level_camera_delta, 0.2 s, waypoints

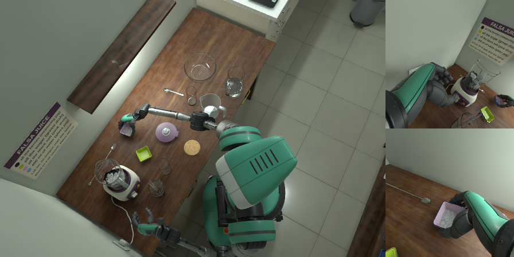R -472 1741 687, -19 86 -47, -92 1 38, 66, tips 16 5 124, 21 87 126, 4 83 125, -12 82 122, -28 83 109. L -301 1491 170, -33 54 77, 92 0 40, 38, tips 15 -20 124, 21 -73 126, 4 -74 126, -13 -74 122, -28 -76 110. Base. Camera 1794, -4 93 37, 100 4 0

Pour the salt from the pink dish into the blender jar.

R500479500500500500485t500518499i500489500m500492498r500496500l500500500 L500500500t500500500r500500500l500500500 B500500500
